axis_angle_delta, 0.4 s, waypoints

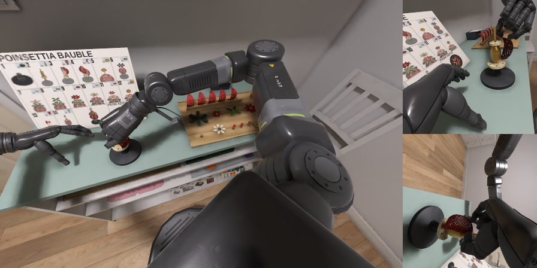R 462 -42 933, 61 30 -74, -42 91 1, 12, tips 17 27 106, 18 65 108, 6 44 68, -10 41 61, -22 40 55. L 563 85 861, -37 -39 -84, -31 91 -29, 96, tips 15 12 123, 21 -106 124, 4 -106 125, -13 -107 122, -28 -104 102. Base. Head -43 49. Camera 100 -53 1308, 40 -44 -80, -67 -74 7

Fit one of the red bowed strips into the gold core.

right position: 0.0 0.0 -0.6; gripper: 1.1; thumb: 0.0 0.0 -0.1; index: 0.0 -0.2 -0.1; middle: 0.0 0.0 0.0; ring: 0.0 0.0 0.0; little: 0.1 -0.1 0.0
left position: 0.0 0.0 0.0
base: 0.0 0.0 0.0
